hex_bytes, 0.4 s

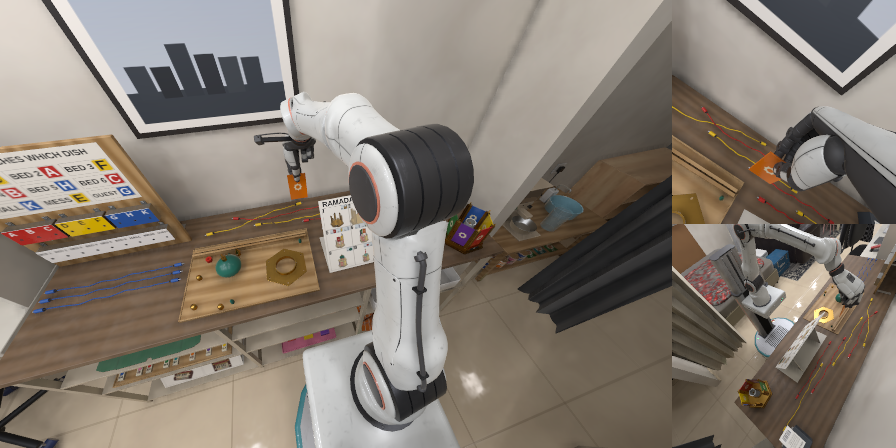R -144 489 678, 0 100 -2, -28 2 96, 0, tips 21 57 176, 33 76 177, 8 76 178, -14 60 79, -31 60 72. Base. Head -15 48. Camera 1596, 0 74 67, 100 0 0

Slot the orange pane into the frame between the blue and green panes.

2CA7715FE7D68077F7FFF800800800800800800800800800800800800800800800800800800800800
